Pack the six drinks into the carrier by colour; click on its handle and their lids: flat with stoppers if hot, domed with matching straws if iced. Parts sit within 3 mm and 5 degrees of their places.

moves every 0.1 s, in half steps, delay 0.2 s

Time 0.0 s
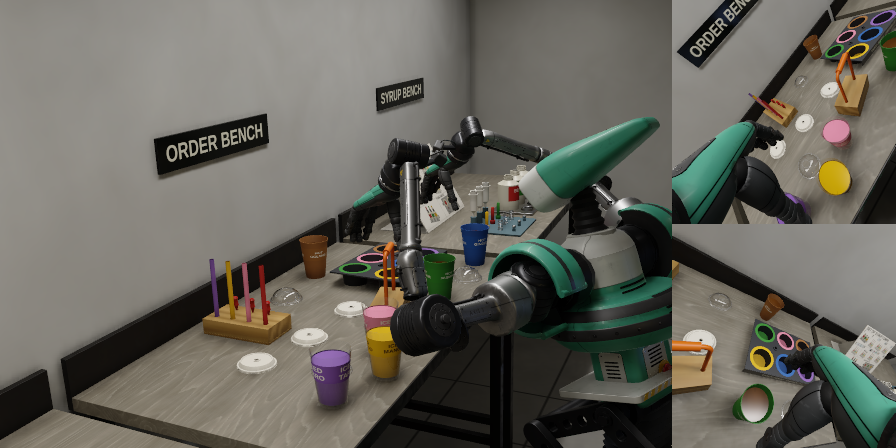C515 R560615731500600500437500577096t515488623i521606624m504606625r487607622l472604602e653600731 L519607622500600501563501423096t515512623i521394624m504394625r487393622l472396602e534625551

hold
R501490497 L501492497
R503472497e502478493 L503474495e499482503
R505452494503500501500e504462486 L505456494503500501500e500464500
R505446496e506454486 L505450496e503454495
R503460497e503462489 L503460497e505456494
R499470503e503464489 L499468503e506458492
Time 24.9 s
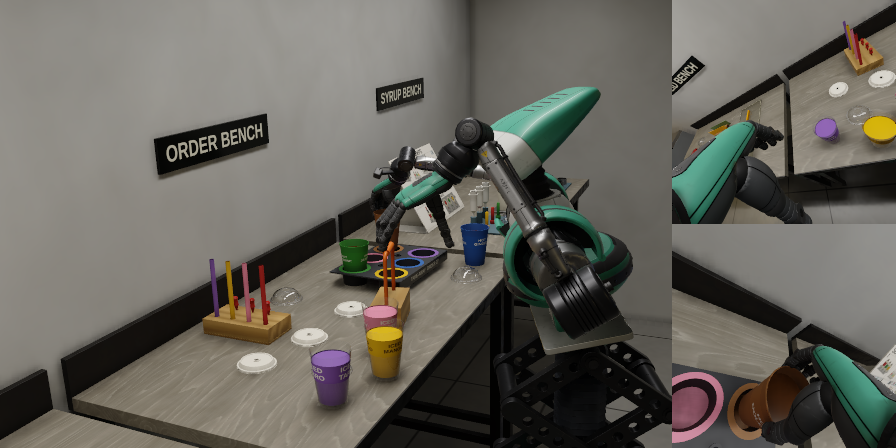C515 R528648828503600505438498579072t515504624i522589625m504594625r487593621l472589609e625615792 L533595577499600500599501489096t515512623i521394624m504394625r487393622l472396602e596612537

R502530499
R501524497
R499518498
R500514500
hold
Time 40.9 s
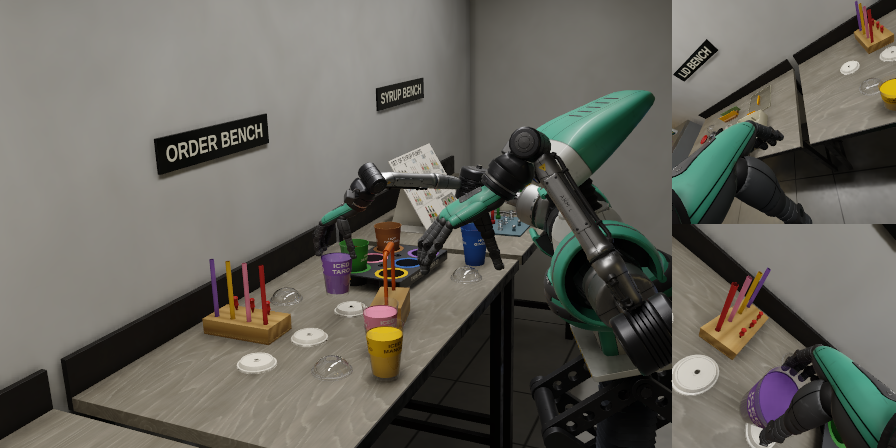C515 R493638714499600500410499544081t514498626i521593626m504594626r487591621l473593608e591607745 L548595543500600500599501489096t515512623i521394624m504394625r487393622l472396602e612612503

R548490609499522498500
R553490609500522500500
R558490608502522499500
R562490604502524499500
R565490601502524499500
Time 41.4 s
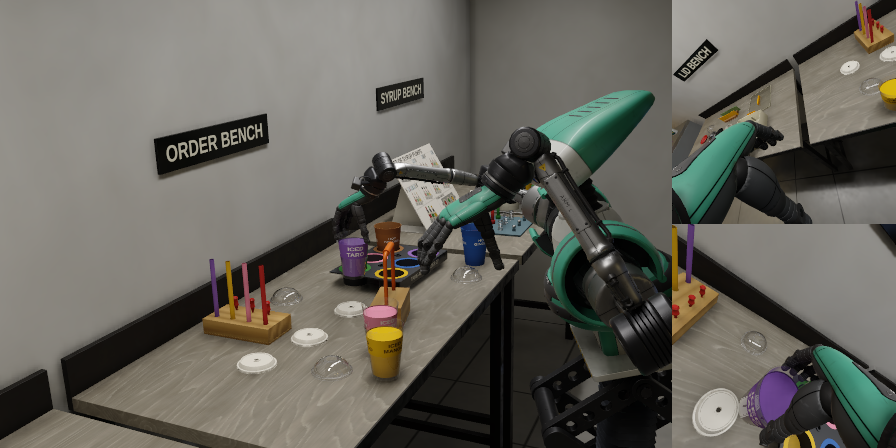C515 R503636739500600499420500559081t514498626i521593626m504594626r487591621l473593608e603608752 L548595543500600500599501489096t515512623i521394624m504394625r487393622l472396602e612612503

R566490599500522500500t501525502i498487501m500492500r502495500
R570490598500522500500
R574490596500522500500
R575492594501524497500
R575492594501524497500
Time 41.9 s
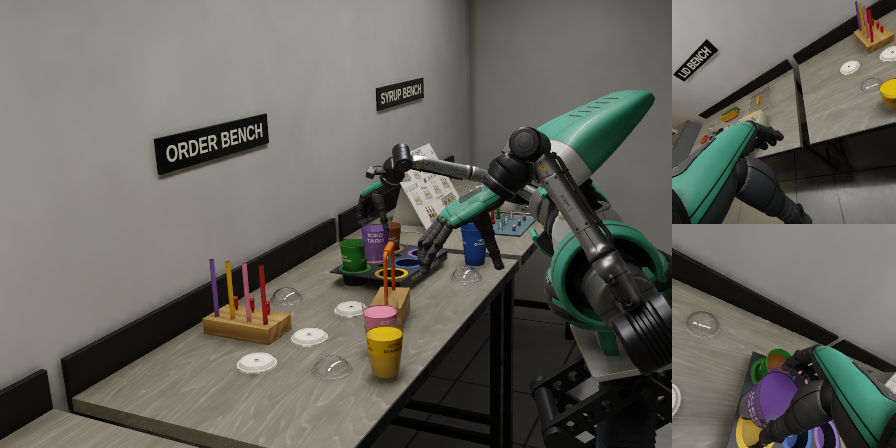C515 R519634765499600500433500574081t515498626i521593626m504594626r488591621l473593608e618611757 L548595543500600500599501489096t515512623i521394624m504394625r487393622l472396602e612612503

R575494594500524500500
R575498594500522500500
R575500594500522500500
R573504595502522499500
R573508593502522499500t498524502
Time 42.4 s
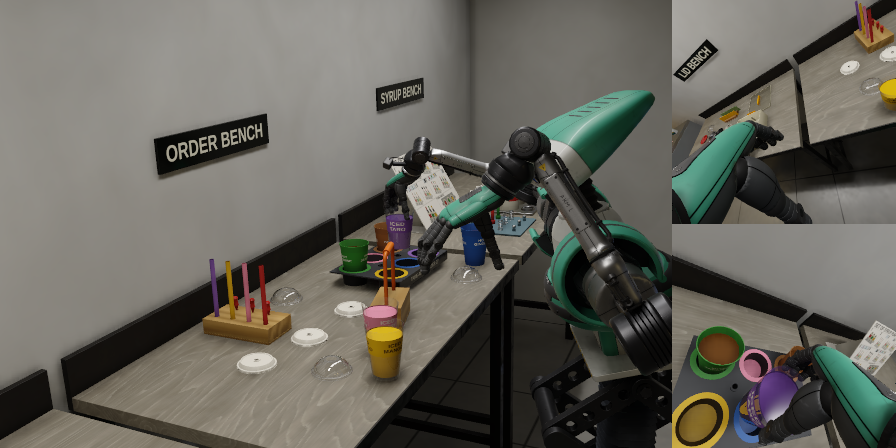C515 R538634789500600499449500586081t516498626i520593626m504594626r488591621l473593608e632613759 L548595543499600500599501489096t515512623i521394624m504394625r487393622l472396602e611612503

R565516582502520499500
R554524567500518500500
R536534543500512500500
R520536523
R506524506
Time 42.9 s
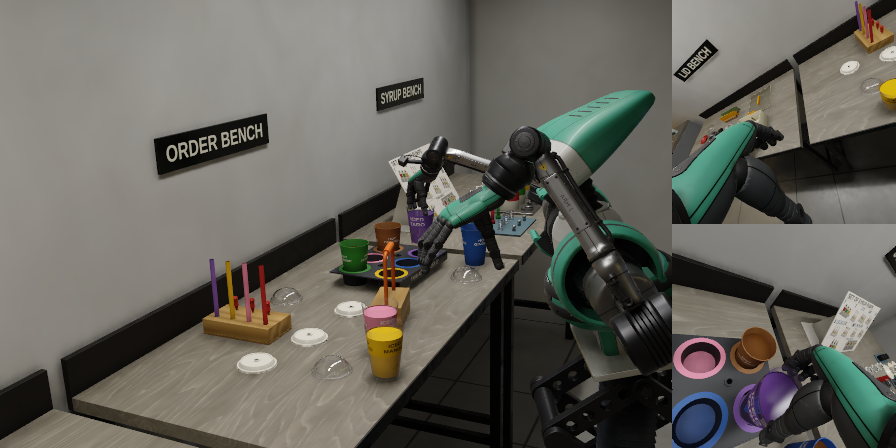C515 R554638811500600500465500594081t515498626i520593626m504594626r488591621l473593608e640614758 L548595543499600500599501489096t515512623i521394624m504394625r487393622l472396602e612612503

Re501506502
hold
R499496498
hold
hold
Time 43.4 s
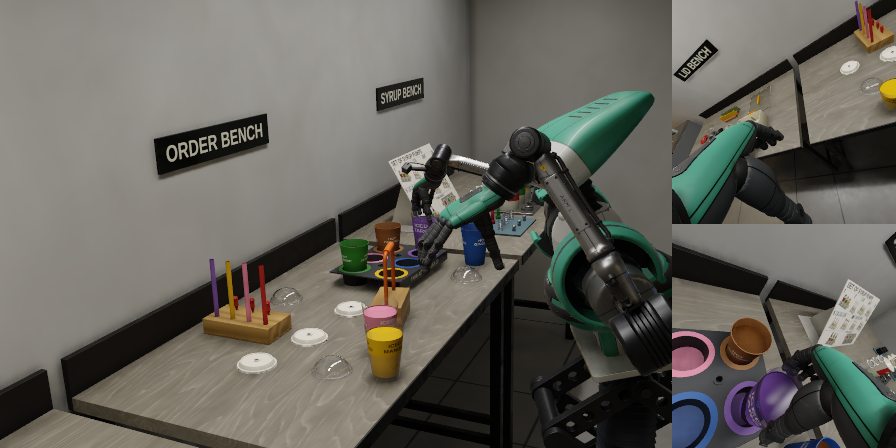C515 R557643814500600500468500595081t514497626i520593626m504594626r488591621l473593608e642615758 L548595543499600500599501490096t515512623i521394624m504394625r487393622l472396602e611612503

hold
R501494497t500524502i499488501r500495501
hold
hold
Rr501497500
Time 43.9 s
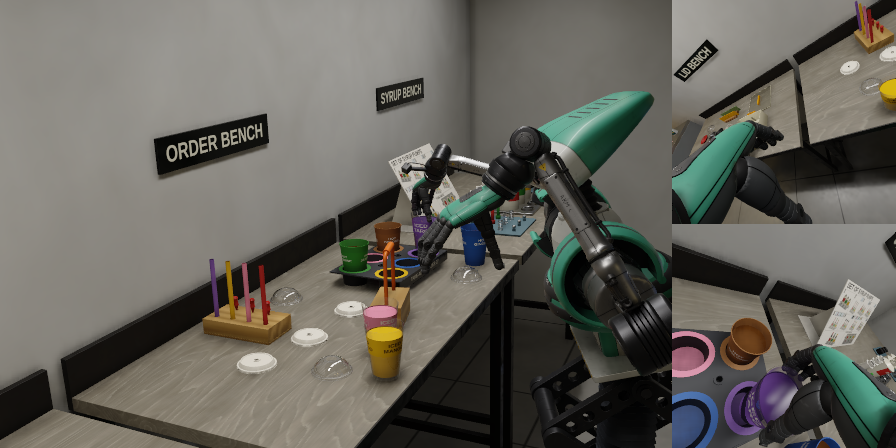C515 R557643814500600500468500595081t515497626i520593626m504594626r488591622l473593608e642615758 L548595543499600500599501489096t515512623i521394624m504394625r487393622l472396602e611612503

hold
hold
R494506500501500497500
R487516500501500496500
R489526499
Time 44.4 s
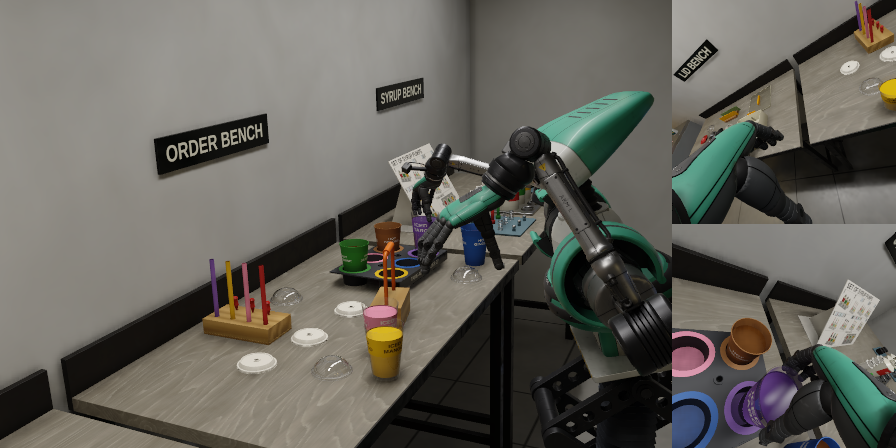C515 R557643814500600500468500595081t515498626i520593626m504594626r487592622l473593608e642615758 L548595543499600500599501489096t515512623i521394624m504394625r487393622l472396602e611612503

R496530499
R502532499
R502530499
R502528499
R499524498
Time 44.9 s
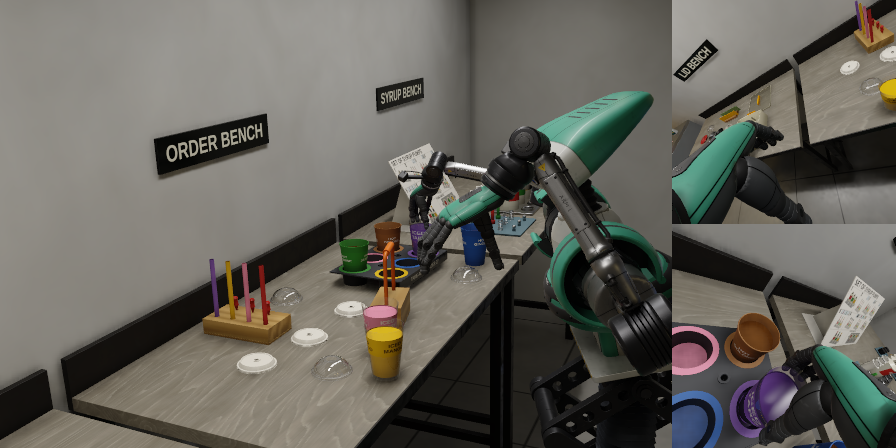C515 R555650814502600500468501595081t515498626i520593626m504594626r487592622l473593608e641615758 L548595543499600500599501489096t515512623i521394624m504394625r487393622l472396602e611612503

R502518499
R502512499
R502506499
hold
hold
